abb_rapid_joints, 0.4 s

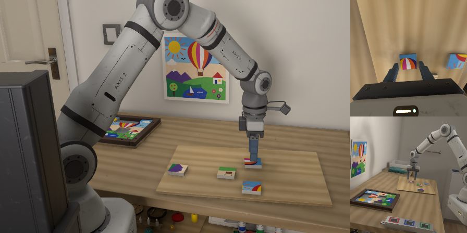R joints 53 36 97 0 47 40, 400 -446 50, 0 1 -100, -100 5 0, 55. Torso joints 428. Base. Camera -669 -313 561, 94 9 -34, 8 -100 -4
MoveAbsJ [52.8,36.1,97.2,0.3,47.0,39.7], vmax, fine, tool0;
g_MoveTo 55.0;
Set_torso [427.8];
Set_base [0.0,0.0,0.0];

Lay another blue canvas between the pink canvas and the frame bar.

MoveAbsJ [52.6,37.6,97.8,0.2,44.8,39.9], vmax, fine, tool0;
